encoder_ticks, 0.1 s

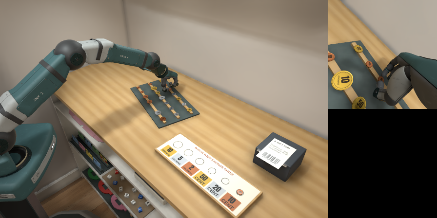R joints -42 55 65 24 0, 599 505 12, 0 0 -100, 74 67 0, 5, tips 18 32 106, 18 60 108, 6 44 74. Torso joints 553. Camera 605 -563 694, -3 80 -60, 100 0 -6
1571,2670,2786,2317,2047,5,18,32,106,18,60,108,6,44,74,553

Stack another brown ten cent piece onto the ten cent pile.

1571,2668,2785,2320,2047,0,18,35,105,19,56,106,6,44,71,553
